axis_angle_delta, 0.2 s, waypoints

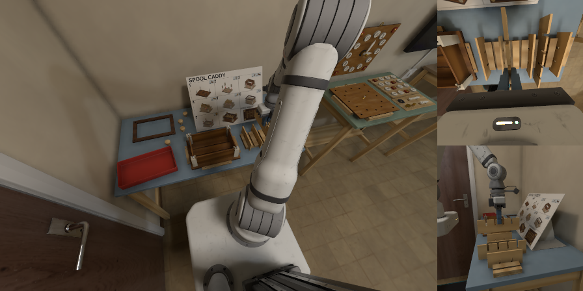R 461 -236 137, 0 0 -100, 3 -100 0, 5. Base. Camera -8 132 738, 54 -15 -83, -26 -97 0

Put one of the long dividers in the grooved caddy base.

position: -0.7 2.0 1.5; rotation: 0.00 0.00 1.00 6.5; gripper: 0.0
base: 0.0 0.0 0.0
